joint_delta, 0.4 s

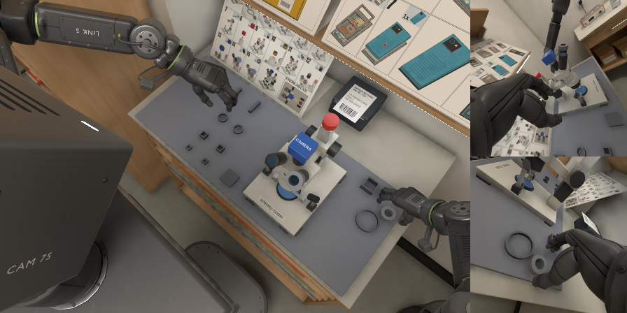R joints 65 38 -103 49 141 -48 -94, 556 -258 47, 0 0 -100, 24 97 0, 60, tips 13 3 105, 20 76 106, 6 75 105, -8 34 56, -18 33 50. L joints 90 81 -108 127 -68 29 137, 402 189 270, 10 -24 -97, -37 89 -26, 38, tips 13 -14 104, 19 -65 105, 5 -65 105, -9 -34 55, -18 -33 50. Torso joints 846. Base. Camera 144 -141 883, 28 32 -91, 68 -73 -5

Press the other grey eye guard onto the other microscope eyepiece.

R466472523443509495466491t500506500i500496500m500493500r500500499l500500500 L500500500500500500500501t500501500i500501500m500500500r500500500l500500500
